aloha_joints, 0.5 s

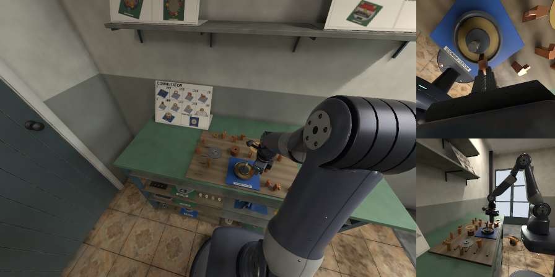R joints -2 26 106 0 47 116, 422 13 83, 0 0 -100, 92 -40 0, 5. Torso joints 513. Base. Camera 20 171 690, 68 15 -72, 22 -98 0
[-0.037, 0.462, 1.859, -0.002, 0.817, 2.017, 0.05, 0.513, 0.000, 0.000, 0.000]

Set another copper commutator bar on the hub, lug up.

[-0.037, 0.456, 1.854, -0.003, 0.829, 2.018, 0.18, 0.514, 0.000, 0.000, 0.000]
